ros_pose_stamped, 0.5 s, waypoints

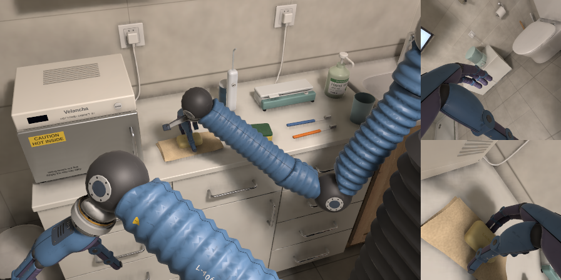R 560 -577 30, -10 -1 -99, 4 -100 0, 72, tips 16 -2 143, 24 85 142, 6 85 143, -9 34 63. L 907 -34 247, 0 0 -100, -100 0 0, 116, tips 15 27 139, 23 -111 142, 6 -111 142, -11 -112 137. Camera 808 390 858, -24 -73 -64, -95 31 1
right_pose: {position: {x: 0.5599, y: -0.5771, z: 0.0297}, orientation: {x: 0.998, y: 0.021, z: -0.052, w: 0.002}}
right_gripper: {position: 0.0716}
right_thumb: {thumb_x: 0.0156, thumb_y: -0.0015, thumb_z: 0.1429}
right_index: {index_x: 0.0239, index_y: 0.0855, index_z: 0.1422}
right_middle: {middle_x: 0.0064, middle_y: 0.0847, middle_z: 0.1427}
right_ring: {ring_x: -0.0086, ring_y: 0.0336, ring_z: 0.0628}
left_pose: {position: {x: 0.9075, y: -0.0338, z: 0.2465}, orientation: {x: -0.707, y: 0.707, z: 0.002, w: 0.000}}
left_gripper: {position: 0.1162}
left_thumb: {thumb_x: 0.0151, thumb_y: 0.0268, thumb_z: 0.1388}
left_index: {index_x: 0.0230, index_y: -0.1108, index_z: 0.1422}
left_middle: {middle_x: 0.0060, middle_y: -0.1108, middle_z: 0.1421}
left_ring: {ring_x: -0.0105, ring_y: -0.1115, ring_z: 0.1375}

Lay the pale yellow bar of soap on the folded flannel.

right_pose: {position: {x: 0.5601, y: -0.5741, z: 0.0757}, orientation: {x: 0.998, y: 0.021, z: -0.052, w: 0.002}}
right_gripper: {position: 0.0697}
right_thumb: {thumb_x: 0.0148, thumb_y: -0.0016, thumb_z: 0.1421}
right_index: {index_x: 0.0239, index_y: 0.0837, index_z: 0.1422}
right_middle: {middle_x: 0.0064, middle_y: 0.0841, middle_z: 0.1417}
right_ring: {ring_x: -0.0086, ring_y: 0.0312, ring_z: 0.0704}
left_pose: {position: {x: 0.9074, y: -0.0338, z: 0.2466}, orientation: {x: -0.707, y: 0.707, z: 0.001, w: 0.000}}
